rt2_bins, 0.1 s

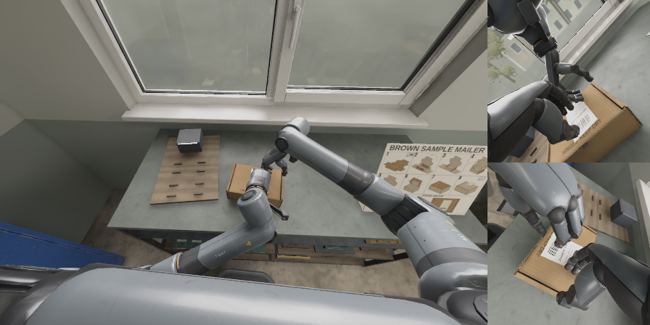R 519 -97 977, -12 -37 -92, 17 91 -38, 46, tips 17 16 123, 26 79 125, 6 80 125, -15 78 121. L 445 -31 996, 30 5 -95, -94 18 -29, 30, tips 17 -24 124, 26 -70 125, 6 -70 124, -15 -70 121. Base. Head 5 52. Camera 124 6 1544, 61 5 -79, 9 -100 0

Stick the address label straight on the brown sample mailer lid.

0 127 122 128 128 128 128 138 128 128 128 128 128 128 128 128 128 128 128 128 132 128 128 125 146 118 175 128 128 128 128 128 128 128 128 128 128 128 128 128 128 128 128 128
